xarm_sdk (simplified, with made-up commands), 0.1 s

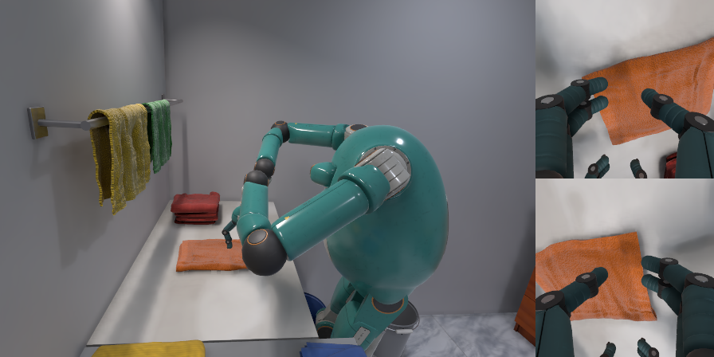R 403 -23 860, 20 5 -98, -98 -8 -21, 37, tips 0 -27 145, 12 26 147, -12 26 147. L 395 127 863, 21 -4 -98, 98 6 21, 36, tips 0 27 146, 12 -26 147, -12 -26 146. Base. Camera 170 946 1356, 16 -94 -29, -98 -19 6
right.set_servo_cartesian([402.8, -22.9, 860.0, -168.1, 1.9, -85.0])
right.set_gripper_position(246)
right.move_thumb(0.0, -27.5, 145.4)
right.move_index(11.5, 25.9, 146.8)
right.move_middle(-11.5, 26.4, 146.5)
left.set_servo_cartesian([394.8, 126.8, 863.1, 167.9, 3.0, 92.7])
left.set_gripper_position(245)
left.move_thumb(0.0, 27.2, 145.5)
left.move_index(11.5, -26.4, 146.7)
left.move_middle(-11.5, -26.1, 146.4)
base.move(0.0, 0.0, 0.0)

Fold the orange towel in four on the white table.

right.set_servo_cartesian([406.3, -28.2, 851.8, -169.2, 1.7, -80.3])
right.move_thumb(0.0, -27.5, 145.5)
right.move_index(11.5, 26.0, 146.9)
right.move_middle(-11.5, 27.1, 146.7)
left.set_servo_cartesian([386.0, 118.9, 854.0, 169.0, 3.2, 97.5])
left.move_thumb(0.0, 27.5, 145.3)
left.move_index(11.5, -26.9, 146.8)
left.move_middle(-11.5, -26.4, 146.3)
base.move(-0.1, 0.0, 0.0)
